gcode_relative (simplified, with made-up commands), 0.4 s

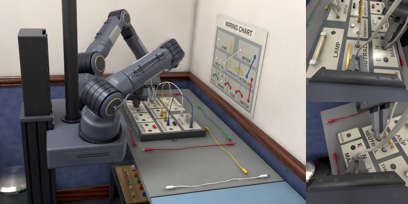R 307 317 55, 16 58 -80, 97 -26 1, 11. L 409 380 54, 0 -67 -74, -100 1 0, 11. Base. Camera -102 -1333 750, 27 89 -37, 96 -27 6

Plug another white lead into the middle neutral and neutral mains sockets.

T1 G91 G1 X1.4 Y1.2 Z12.6 A1.3 B-0.5 C-0.4 S25.9
T2 G91 G1 X0.6 Y1.9 Z12.3 A-1.1 B-0.3 C-0.3 S25.6
